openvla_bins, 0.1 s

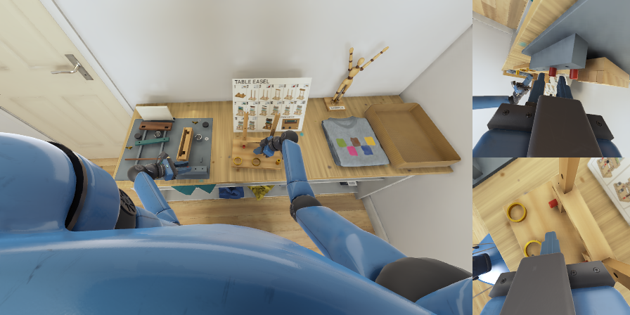R 110 -32 927, -54 22 81, 35 -82 45, 0. L -248 45 862, 70 -9 71, -52 -75 41, 27. Base. Camera 1593, 0 -48 -88

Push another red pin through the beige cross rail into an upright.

128 128 128 128 128 128 1 128 129 129 128 128 128 74 128 128 128
